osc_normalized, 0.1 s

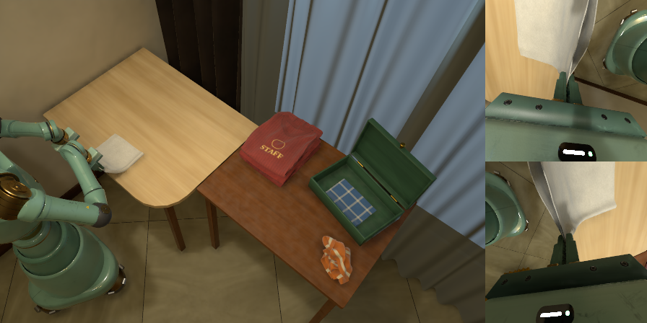R 376 -79 127, 30 0 -95, 95 0 30, 3. L 374 81 124, 29 -1 -96, -96 0 -29, 3. Base. Camera 92 -1134 1615, 41 34 -84, 66 -75 2

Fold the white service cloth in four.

[0.014, 0.003, 0.007, 0.000, 0.059, -0.012, 0.90, 0.018, -0.001, 0.007, -0.001, 0.072, -0.003, 0.96, 0.000, 0.000, 0.000]
